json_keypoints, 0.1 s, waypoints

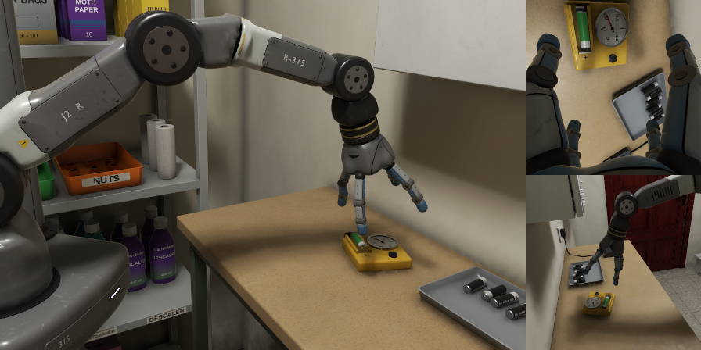R 497 332 990, 30 20 -93, 90 -38 20, 126, tips 0 -73 123, 72 0 124, 0 72 124, -72 0 124. Camera 502 -445 1297, -25 91 -33, 96 27 2
{"arm": {"points": [461.5, 307.7, 1101.5, 431.2, 359.8, 974.6, 563.1, 304.4, 1004.5], "thumb": [0.0, -72.7, 123.4], "index": [71.7, 0.0, 123.8], "middle": [0.0, 71.8, 123.7], "ring": [-71.6, 0.0, 123.6]}}

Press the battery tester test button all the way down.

{"arm": {"points": [451.9, 301.4, 1113.0, 421.0, 353.1, 986.1, 553.0, 297.8, 1015.5], "thumb": [0.0, -73.8, 122.8], "index": [72.8, 0.0, 123.3], "middle": [0.0, 73.1, 123.1], "ring": [-72.8, 0.0, 123.0]}}
